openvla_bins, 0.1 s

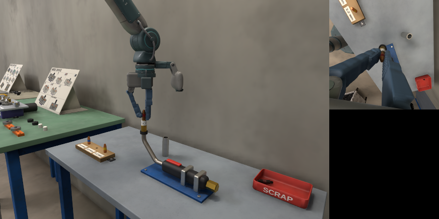R -66 22 720, -1 97 23, 98 -3 18, 10. Camera 369, 2 -97 -22

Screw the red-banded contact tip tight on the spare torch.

127 128 127 128 172 139 0
